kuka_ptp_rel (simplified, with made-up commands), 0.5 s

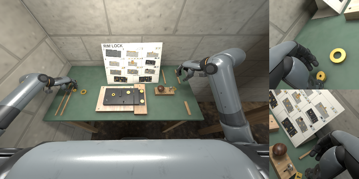R joints 1 41 8 134 52 -90 2, 481 -294 1040, 0 0 -100, 90 44 0, 28, tips 17 25 124, 26 69 125, 6 70 124, -13 40 67. L joints -7 67 -1 99 84 -53 -31, 504 464 893, 1 0 -100, -85 52 -1, 32, tips 17 -22 124, 26 -71 125, 6 -71 125, -13 -40 67. Torso joints 713. Base. Camera 120 -1 1454, 55 -1 -84, -1 -100 0

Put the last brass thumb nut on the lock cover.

R: GRIP(28.2)
L: PTP_REL {A1 0.92, A2 -2.04, A3 -2.23, A4 -2.27, A5 -1.09, A6 1.42, A7 -1.80}
L: GRIP(32.3)
